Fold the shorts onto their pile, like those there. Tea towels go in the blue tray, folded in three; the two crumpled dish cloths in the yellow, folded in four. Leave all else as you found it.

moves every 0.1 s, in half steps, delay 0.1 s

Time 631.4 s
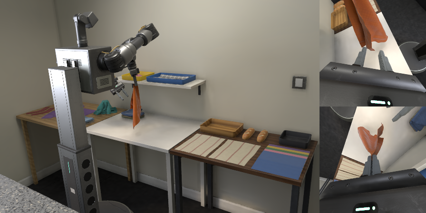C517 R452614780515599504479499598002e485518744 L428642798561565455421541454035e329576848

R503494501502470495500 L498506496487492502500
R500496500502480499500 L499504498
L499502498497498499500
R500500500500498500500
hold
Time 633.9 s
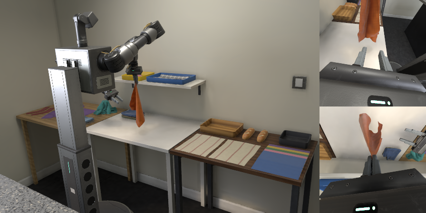C517 R453610781505595530402499520002e495514734 L417650801572546447437510423035e311587842

R500500500504466498500e516502483 L498502501494496501497
R500498500504466498500 L500502500
R499498498504466500500 L499504498496498500500
R497498499504464503500 L501504497496498500497
R500500500504462503500 L503504496496498500500
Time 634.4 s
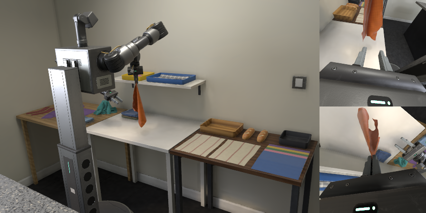C517 R453610781497594533400500491002e500515729 L416651801573544447439507421035e310588841

R501500502504462503500 L507502496
R501500502503460501500 L507502496496500500500
R499500503503460501500 L507502496
R500500500502460504500 L504502496496498500500
R500500500502460504500 L506502495
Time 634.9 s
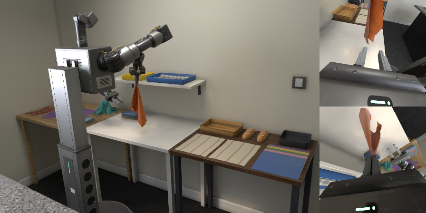C517 R453610782485593532409499459002e507520724 L417652800573542446439504421032e311590841

R501500502504460503500 L508502494
R500500500504460503500 L508500494498500501500
R501500502504462503500 L508502494
R501498502503462501500e505502493 L508502494496498500500
R501500502503464501500 L508502494
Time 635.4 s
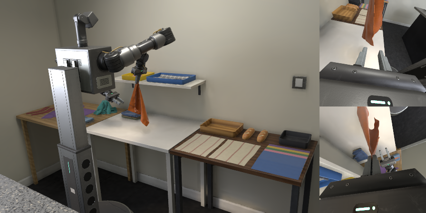C517 R453610782472592527427498431002e511524719 L419652799573541446440502420032e312591840

R502500499503466501500 L505502493
R502500499503468501500 L506502495498500501500
R502498499501470502500 L506502495
R503500501501472502500 L506500495
R501500502501476502500 L504500496
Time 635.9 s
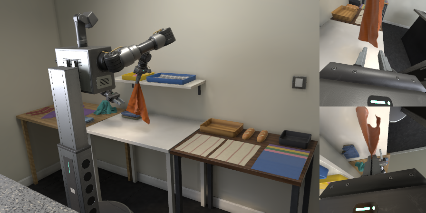C517 R454610782465591520449499414002e512525719 L421653797574540446441501420032e314593840

R500500500503478501500 L504500496497498499500
R500500500503482501500
R499500498500486500500 L503500496
hold
R502500499500498500500 L502500499
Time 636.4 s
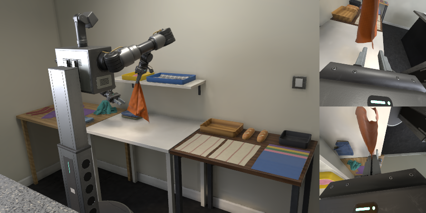C517 R454610782461591515463500407002e511525720 L422653797574539446441500419032e314594840

hold
hold
hold
hold
hold
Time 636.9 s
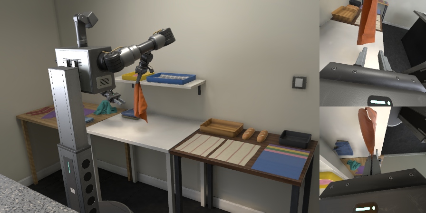C517 R454610782461591516463500407002e511525720 L422653797574539446441500419032e315594840

hold
hold
hold
hold
hold
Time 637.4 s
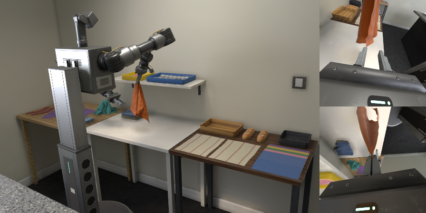C517 R454610783461591516463500407002e511525720 L422653797574539446441500419032e315594840

hold
hold
hold
hold
hold
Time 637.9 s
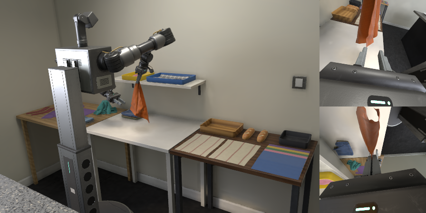C517 R454610783461591516463500407002e511525720 L422653797574539446441500419032e315594840

hold
hold
hold
hold
hold
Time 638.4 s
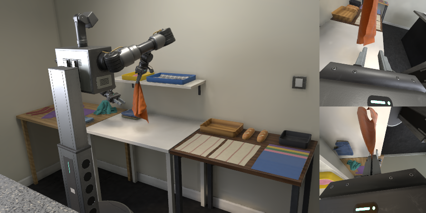C517 R454610783461591516463500407002e511525720 L422653797574539446441500419032e315594840

hold
hold
hold
hold
hold
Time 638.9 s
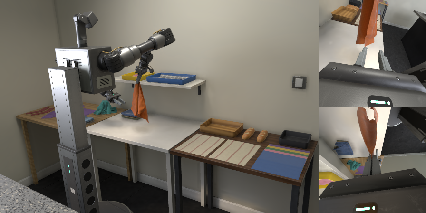C517 R454610783461591516463500407002e511525720 L422653797574539446441500419032e315594840

hold
hold
hold
hold
hold
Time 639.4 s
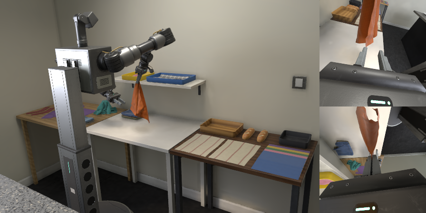C517 R454610783461591516463500407002e511525720 L422653797574539446441500419032e315594840

hold
hold
hold
hold
hold
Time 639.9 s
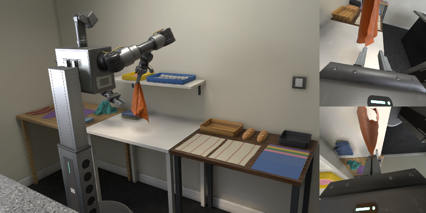C517 R454610783461591516463500407002e511525720 L422653797574539446441500419032e315594840

hold
hold
hold
hold
hold
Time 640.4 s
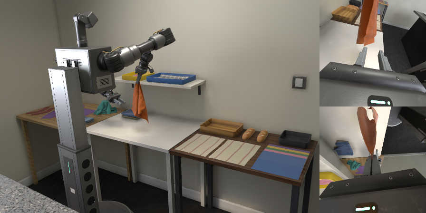C517 R454610783461591516463500407002e511525720 L422653797574539446441500419032e315594840

hold
hold
hold
hold
R499500498500504500500
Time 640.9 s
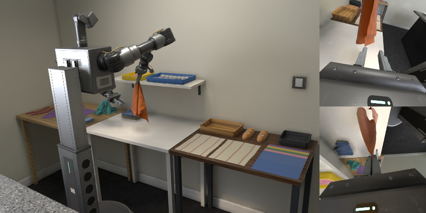C517 R454610783461591516463500407002e511525720 L422653797574539446441500419032e315594840

R497500499500512500500
R497500499500518500500
R499500498500522500500
R499498498500524500500
R499498498500528500500e501494493
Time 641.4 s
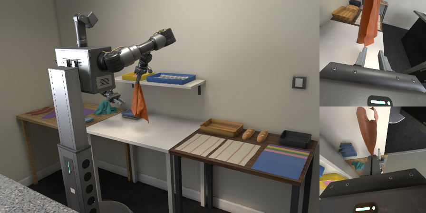C517 R454610782463591520452500413002e512526719 L422653797574539446441500419032e315594840

R499498498500530500500
R499500498500534500500
R499500498500536500500
R499500498500536500500
R499500498500538500500
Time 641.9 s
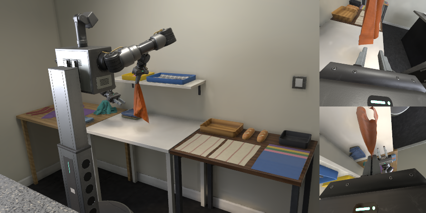C517 R454610782470591529430500429002e513525717 L422653797574539446441500419032e315594840

R499498498499540498500
R499498498499540498500
R499498498499540498500
R499500498500540500500
R501500497500540500500e480480519
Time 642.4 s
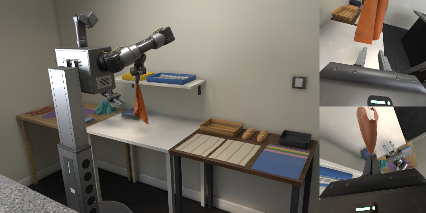C517 R454609782482591537410500456002e511523719 L422653797574539446441500419032e315594840

R503500496500538500500
R503500496500538500500
R501500497500536500500
R501500497499534498500
R501500497497534499500
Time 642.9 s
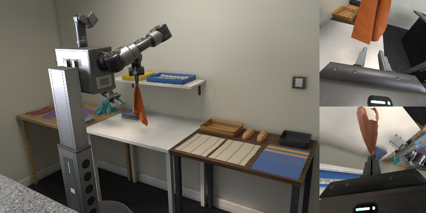C517 R454610781494591541401500487002e506519724 L422653797574539446441500419032e315594840

R501500497500532500500
R499500498500532500500
R501500497500532500500
R502500499500532500500e463476525
R502500499500530500500
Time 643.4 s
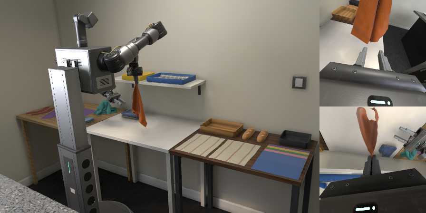C517 R454610780506591540401500514002e499515731 L422653797574539446441500419032e315594840

R499500498500530500500
R499500498498530501500
R499498498498530501500
R501498497500532500500
R501500497499532498500
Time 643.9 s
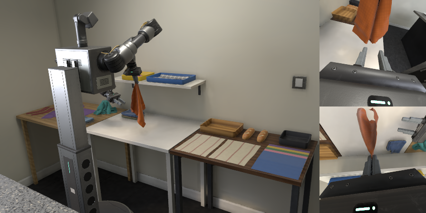C517 R454610780515592537408500539002e491511736 L422653797574539446441500419032e315594840

R499500498499530498500
R499500498500530500500
R499500498500530500500
R501500497500530500500
R501500497500530500500
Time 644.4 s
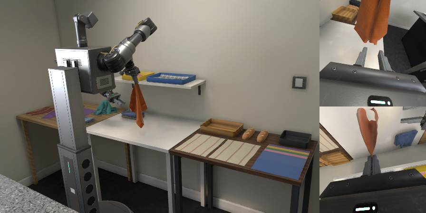C517 R454610780525592532421500562002e483509741 L422653797574539446441500419032e315594840

R501500497500530500500
R499500498500530500500
R499498498500530500500
R501500497500530500500e472492512
R501500497500532500500
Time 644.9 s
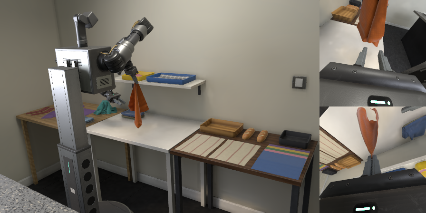C517 R454610779532592525439500580002e476508745 L422653797574539446441500419032e315594840

R501500497498532501500e471488508
R501500497498534501500e467482506
R501498497501536502500
R503500496500536500500
R501500497500536500500
